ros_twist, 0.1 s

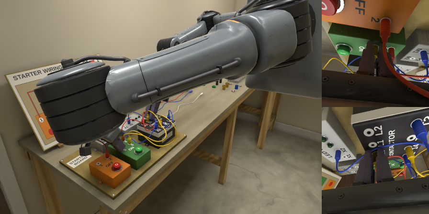R 434 5 925, 9 49 -87, -98 17 0, 10. L 450 194 895, -7 -51 -86, 99 -17 2, 10. Base. Camera 33 709 1353, 40 -81 -43, -89 -45 0

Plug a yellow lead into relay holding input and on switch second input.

right_twist: {linear: {x: 0.008, y: 0.004, z: 0.010}, angular: {x: 0.00, y: 0.00, z: 0.00}}
right_gripper: {position: 0.000}
left_twist: {linear: {x: 0.009, y: 0.005, z: 0.009}, angular: {x: -0.04, y: -0.04, z: 0.00}}
left_gripper: {position: 0.000}
cmd_vel: {linear: {x: 0.000, y: 0.000}, angular: {z: 0.00}}
